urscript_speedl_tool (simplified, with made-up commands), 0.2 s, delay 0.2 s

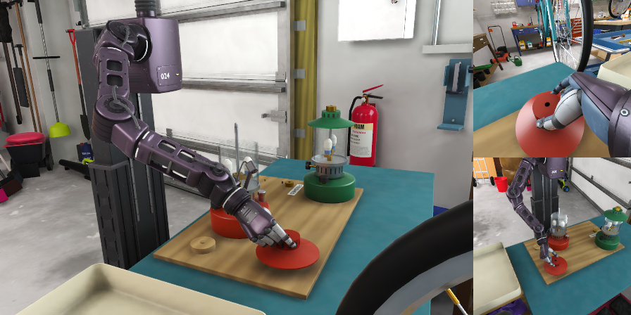R 90 388 709, 68 71 17, 24 0 -97, 33, tips 13 5 105, 13 64 105, 5 38 53, -8 34 48, -18 34 43. Base. Camera 1281, -1 28 96, 100 4 0

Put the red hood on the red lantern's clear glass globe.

speedl(in_tool([0.148, -0.070, -0.161, 0.15, 0.00, -0.16]), a=5)
rq_move(198)
set_thumb([0.000, 0.000, 0.000])
set_index([0.000, 0.000, 0.000])
set_middle([0.000, 0.000, 0.000])
set_ring([0.001, 0.004, -0.005])
set_little([-0.002, 0.005, 0.001])
set_base([0.000, 0.000, 0.00])
